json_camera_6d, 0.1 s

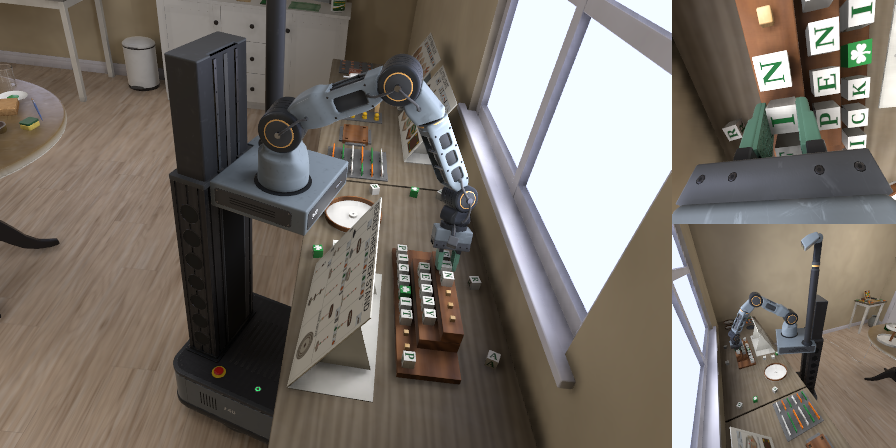R 294 108 1323, -12 95 29, -99 -12 0, 28. Base. Camera 959, 10 -80 -60
{"arm": {"position": [0.294, 0.108, 1.323], "rotation": [-0.033, 0.288, -0.957, -0.992, -0.123, -0.003], "gripper": 0.028}, "base": [0.000, 0.000, 0.000]}

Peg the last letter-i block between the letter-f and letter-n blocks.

{"arm": {"position": [0.294, 0.109, 1.324], "rotation": [-0.033, 0.288, -0.957, -0.992, -0.123, -0.003], "gripper": 0.038}, "base": [0.000, 0.000, 0.000]}
